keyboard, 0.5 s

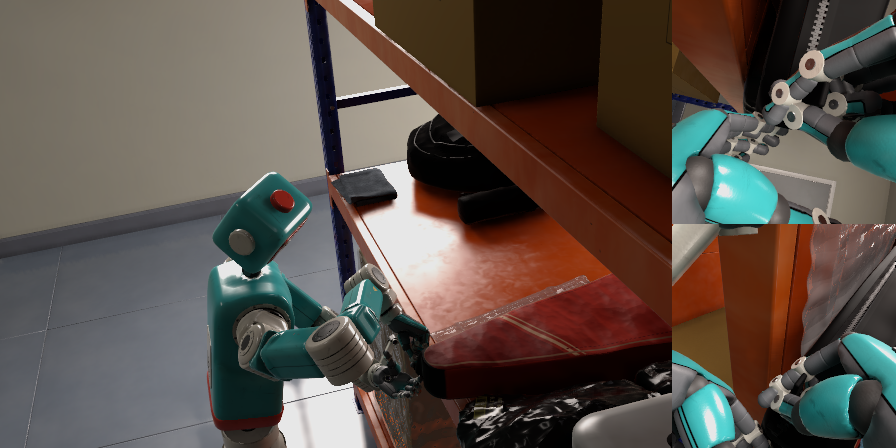R 47 860 1074, 3 73 -68, 93 23 29, 0, tips 8 36 77, 13 25 78, 4 30 41, -6 28 37, -14 28 34. L 21 837 1040, 6 -86 -51, -69 -41 59, 61, tips 10 5 82, 14 -66 83, 3 -66 83, -8 -67 80, -19 -66 69. Camera 894, -5 47 88, 99 11 0

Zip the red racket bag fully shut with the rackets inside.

R> a4 s2 L> z2 index -1 -1 0
